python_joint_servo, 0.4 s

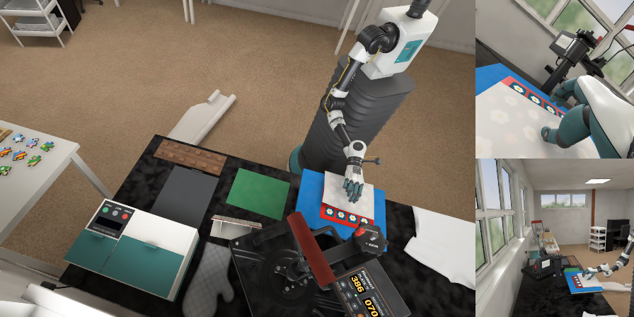R joints 2 16 82 -56 -31 77, 535 -414 140, 53 -34 -78, 65 -42 63, 45, tips 15 17 124, 24 77 125, 6 77 125, -10 40 66, -22 39 60. Torso joints 426. Base. Camera 835 -1077 1124, -53 20 -83, 29 96 4
arm.servo_j([0.040, 0.284, 1.430, -0.976, -0.545, 1.351])
arm.gripper.move(0.045)
arm.move_thumb(0.015, 0.017, 0.124)
arm.move_index(0.024, 0.077, 0.125)
arm.move_middle(0.006, 0.077, 0.125)
arm.move_ring(-0.010, 0.040, 0.066)
arm.move_little(-0.022, 0.039, 0.060)
torso.move(0.426)
base.move(0.000, 0.000, 0.000)

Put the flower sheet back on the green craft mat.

arm.servo_j([-0.024, 0.270, 1.495, -1.031, -0.559, 1.391])
arm.gripper.move(0.050)
arm.move_thumb(0.015, 0.012, 0.124)
arm.move_index(0.023, 0.077, 0.125)
arm.move_ring(-0.010, 0.041, 0.066)
arm.move_little(-0.021, 0.039, 0.060)
